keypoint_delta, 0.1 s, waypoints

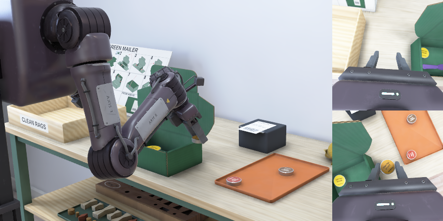R 77 508 1512, 46 86 21, 43 -1 -90, 43. L -245 498 1796, 47 74 48, 71 0 -70, 50. Base. Camera 631, -1 27 96, 100 4 0

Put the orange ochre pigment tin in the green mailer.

R447504582470501515492502539 L500500501501500499501500499 B500500500
